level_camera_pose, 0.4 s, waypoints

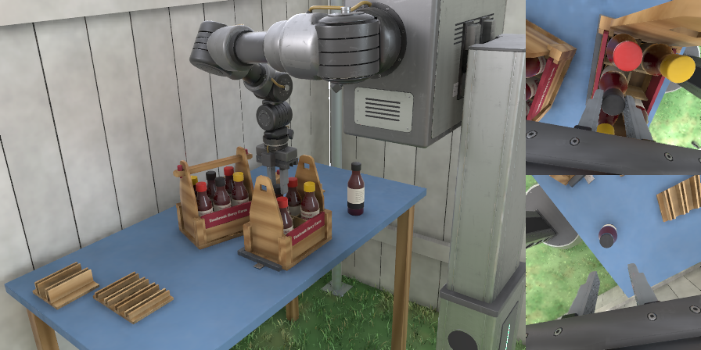R 277 460 1506, 1 100 0, -47 0 88, 42. L 13 565 1312, 1 100 0, 76 -1 -66, 30. Base. Camera 741, -2 37 93, 100 5 0
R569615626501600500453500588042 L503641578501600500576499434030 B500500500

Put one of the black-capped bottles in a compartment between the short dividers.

R569615626501600500452500588042 L503641578500600500576500434042
